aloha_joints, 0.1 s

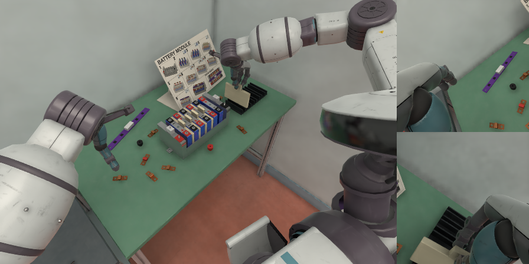R joints 137 36 -124 92 76 -91 128, 811 -286 159, -1 0 -100, 27 -96 0, 7, tips 21 44 153, 34 70 155, 8 71 154. L joints 149 82 -105 129 73 -79 56, 600 381 329, 1 0 -100, -99 -15 -1, 119, tips 21 36 139, 30 -151 139, 6 -151 140. Torso joints 436. Base. Camera 102 331 850, 58 -32 -75, -50 -87 -2
[2.601, 1.432, -1.824, 2.251, 1.275, -1.379, 0.985, 1.00, 0.021, 0.036, 0.139, 0.030, -0.151, 0.139, 0.006, -0.151, 0.140, 2.395, 0.624, -2.161, 1.608, 1.333, -1.583, 2.238, 0.06, 0.021, 0.044, 0.153, 0.034, 0.070, 0.155, 0.008, 0.071, 0.154, 0.436, 0.000, 0.000, 0.000]

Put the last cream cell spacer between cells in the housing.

[2.599, 1.434, -1.825, 2.251, 1.273, -1.378, 0.984, 1.00, 0.021, 0.036, 0.139, 0.030, -0.151, 0.139, 0.006, -0.151, 0.139, 2.435, 0.621, -2.141, 1.613, 1.363, -1.622, 2.217, 0.00, 0.023, 0.061, 0.147, 0.032, 0.061, 0.152, 0.008, 0.065, 0.152, 0.437, 0.000, 0.000, 0.000]
